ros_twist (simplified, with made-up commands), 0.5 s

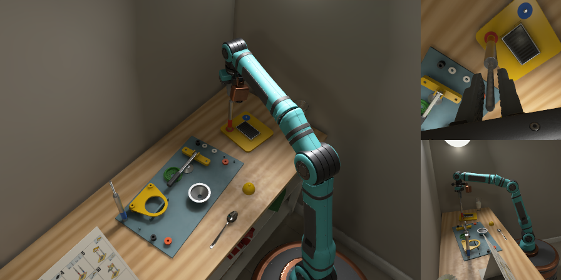R 793 -7 265, 0 0 -100, -24 -97 0, 18. Base. Camera -181 640 1347, 56 -31 -77, -49 -87 0

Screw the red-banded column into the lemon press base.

twist: {linear: {x: 0.000, y: 0.000, z: -0.001}, angular: {x: 0.00, y: 0.00, z: 0.01}}
gripper: {position: 0.000}
cmd_vel: {linear: {x: 0.000, y: 0.000}, angular: {z: 0.000}}
